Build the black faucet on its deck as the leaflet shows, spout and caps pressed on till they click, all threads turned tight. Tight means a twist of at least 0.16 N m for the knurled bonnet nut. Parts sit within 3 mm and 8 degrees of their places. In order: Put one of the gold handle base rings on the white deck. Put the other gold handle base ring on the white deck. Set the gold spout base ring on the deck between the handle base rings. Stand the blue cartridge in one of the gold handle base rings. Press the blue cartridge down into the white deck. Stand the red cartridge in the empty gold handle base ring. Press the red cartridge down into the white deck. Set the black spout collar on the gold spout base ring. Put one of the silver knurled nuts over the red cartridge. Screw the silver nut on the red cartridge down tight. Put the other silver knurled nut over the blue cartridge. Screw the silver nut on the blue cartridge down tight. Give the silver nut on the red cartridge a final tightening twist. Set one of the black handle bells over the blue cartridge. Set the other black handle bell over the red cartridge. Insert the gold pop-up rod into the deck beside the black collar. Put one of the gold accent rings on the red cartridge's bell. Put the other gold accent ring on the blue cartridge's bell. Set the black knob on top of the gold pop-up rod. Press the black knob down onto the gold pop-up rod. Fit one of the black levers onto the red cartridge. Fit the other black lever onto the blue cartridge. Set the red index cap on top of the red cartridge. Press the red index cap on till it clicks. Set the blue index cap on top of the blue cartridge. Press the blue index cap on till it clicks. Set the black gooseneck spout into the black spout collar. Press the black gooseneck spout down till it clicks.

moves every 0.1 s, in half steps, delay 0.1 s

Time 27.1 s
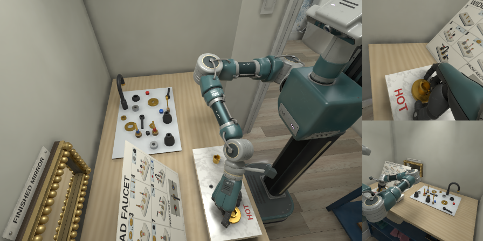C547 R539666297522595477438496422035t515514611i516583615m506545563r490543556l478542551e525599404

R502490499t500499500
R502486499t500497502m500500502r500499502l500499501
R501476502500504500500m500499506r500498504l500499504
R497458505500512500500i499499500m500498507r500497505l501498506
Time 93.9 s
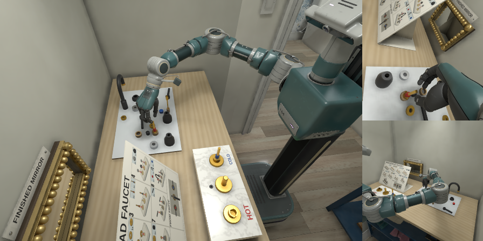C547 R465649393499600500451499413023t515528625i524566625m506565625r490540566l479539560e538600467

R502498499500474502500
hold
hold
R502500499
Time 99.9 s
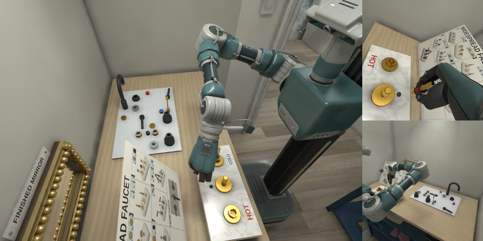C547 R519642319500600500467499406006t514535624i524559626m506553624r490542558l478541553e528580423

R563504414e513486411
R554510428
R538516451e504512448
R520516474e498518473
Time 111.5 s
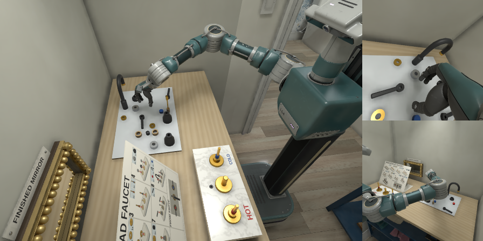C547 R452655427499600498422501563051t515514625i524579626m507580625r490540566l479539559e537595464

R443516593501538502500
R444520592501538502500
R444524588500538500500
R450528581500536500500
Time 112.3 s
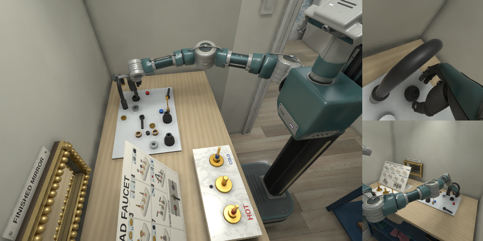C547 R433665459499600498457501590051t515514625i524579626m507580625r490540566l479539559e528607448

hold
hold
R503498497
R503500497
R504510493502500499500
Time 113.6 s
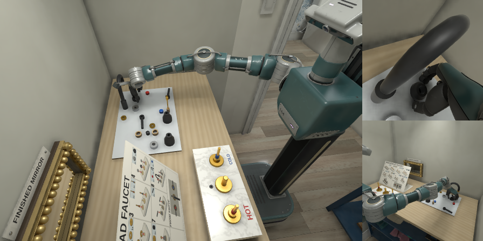C547 R433673458500600500457500590051t515514625i524579626m507580625r490540566l479539559e527612445

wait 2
R505498497
R505496495
R507494496
hold
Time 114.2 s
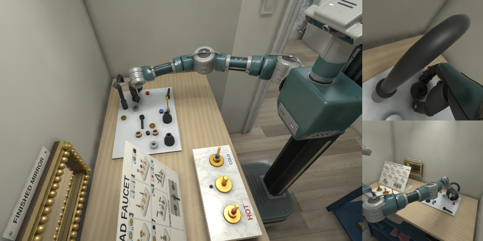C547 R433673457500600500457500590051t515514625i524579626m507580625r490540566l479539559e527612445

R504498499
hold
Rt500504500i500497500m500498500
Rt500507500i500494500m500495500
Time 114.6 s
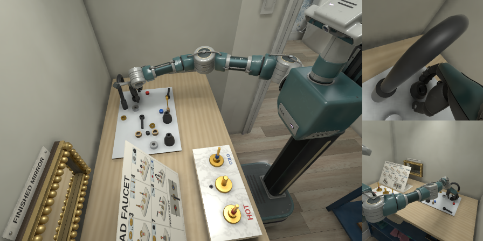C547 R433673457500600500457500590051t515514625i524579626m507580625r490540566l479539559e527612445

Rm500495500
Rt500506500i500493500m500495500
Rt500505500i500493500m500495500
Rt500499500i500499500m500495500
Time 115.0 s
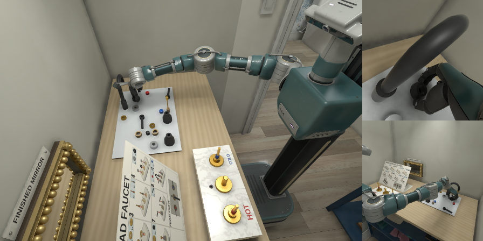C547 R433673457500600500457500590039t515520625i524573626m507574625r490540566l479539559e527612445

Ri499500499m500498500
Rt501507498i499495498m500499499
Rt501511498i499493499m500499499r500500497l500500498
Rt500509499i500494500
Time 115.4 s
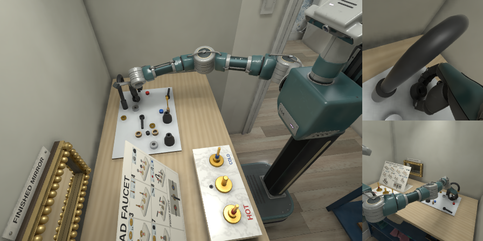C547 R433673457500600500457500590038t515519625i524572625m507572625r490540566l479539559e527612445

Rt500507499r500500497l500500497
Rr500500497
Ri499495499l500501498
R504496499t501508499m500498500r500501498l500501498
R510484494r500501498e499486504
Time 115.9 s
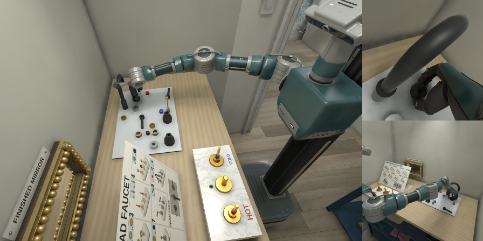C547 R433673457500600500457500590037t514520625i524571626m507572625r490540561l479539556e527612445

R516470485500496500500t502508499l500501498
R531458462502490500500i499494499m500497499r500501498
R550458438500484500500t502508499
R562460420500480500500t501509499
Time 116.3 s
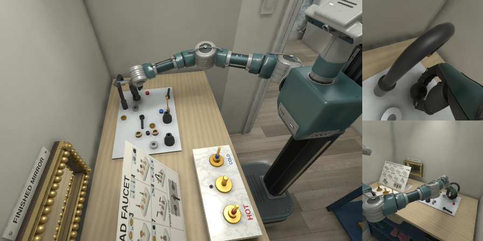C547 R436669454500600500454500589037t515520625i524572626m507572626r490541559l478541554e529606450

R568464413500478500500r500501499l500500499e525462541
R569468409500478500500e518466527
R571470408500478498500e514472518
R569472407500478498500e510478511
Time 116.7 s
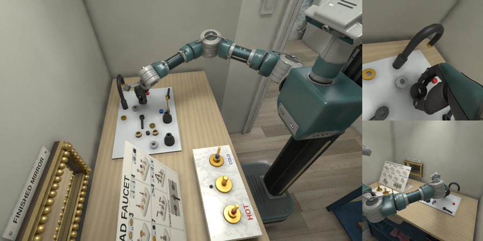C547 R448661437499600500442499581037t515520625i524572626m507572625r490542558l478541553e534598459

R571474408500478498500e507482506
R571476408498478500500e502482499
R569476407498478500500e500482492
R569476407500476498500e495482485
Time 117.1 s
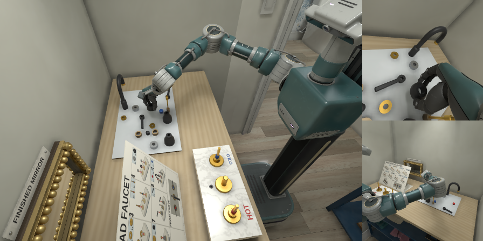C547 R462656419499600500430499571037t515520625i524572626m507572625r490542558l478541552e536594461

R570476405500476498500e493480478
R569476407500478498500
R569476407500478500500
R571476410500478500500
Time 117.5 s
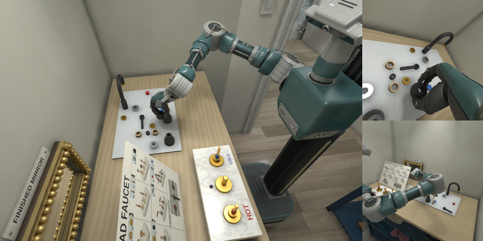C547 R476652400499600501419499559037t515520625i524572626m507572625r490542558l478541552e535589457

R571476410500478498500e487482460
R569476407499478498500e487478452
R569476407500478500500e487478450
R569476409500478500500e487482441
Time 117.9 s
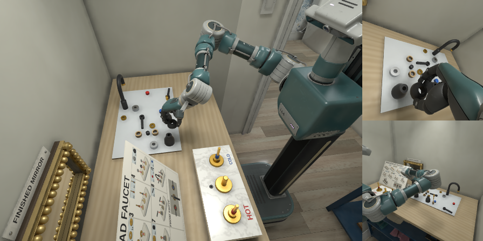C547 R490647381500600500411500546037t515520625i524572626m507572625r490542558l478541552e532585449

R569476409500478500500e488482438
R569476409500478500500e491480434
R571478410500478498500e494480431
R569478407500478498500e495482427
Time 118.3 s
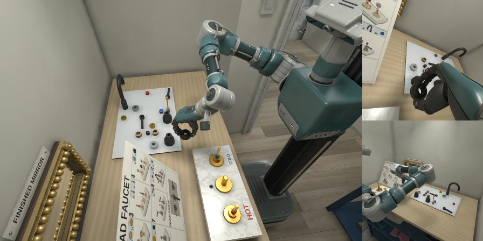C547 R503642363499600501405499531037t515520625i524572626m507572625r490542558l478541552e530581436

R569478407498478500500e497484425
R569480407498478500500e502486422
R571482410500478500500e505488419
R568488411500478500500e507494417
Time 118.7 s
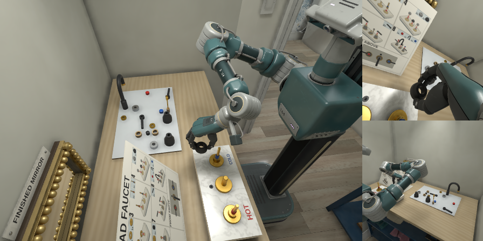C547 R517638344500600500401500516037t515520625i524572626m507572625r490542558l478541552e529577420

R565494417500480500500e510494422
R550504434500484498500
R533512456500488500500
R515512479
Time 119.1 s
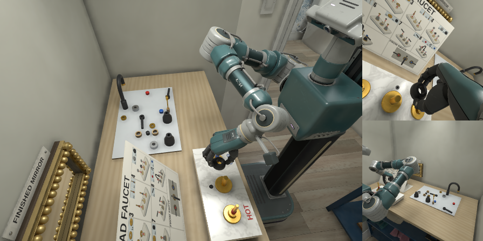C547 R530637328500600501400500502037t515520625i524572626m507572625r490542558l478541552e531576405

hold
hold
hold
hold
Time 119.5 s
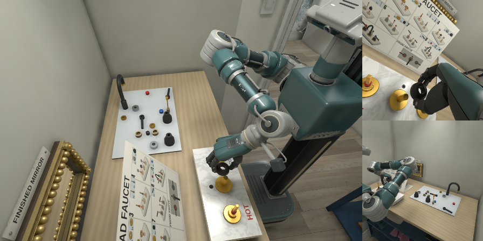C547 R531638325499600501400499500037t515520625i524572626m507572625r490542558l478541552e532577402

hold
R502502500
hold
hold
hold
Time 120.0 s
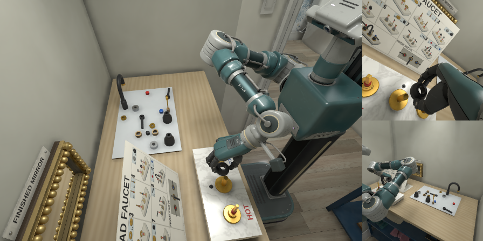C547 R531639325500600500400500500037t515520625i524572626m507572625r490542558l478541552e531577402

R512512493498500500500
R520526484496500499500
R523536483496500501500e490536481
R515536487496500501500e487548485
R510532492e488540491
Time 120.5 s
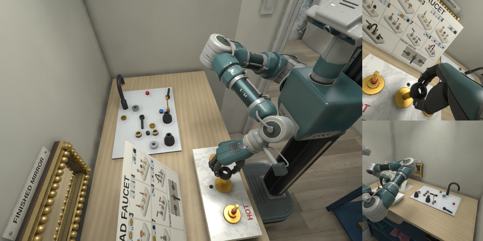C547 R534643323500600498400500500037t515520625i524572626m507572625r490542558l478541552e531580399

R505522497
R504510501
hold
hold
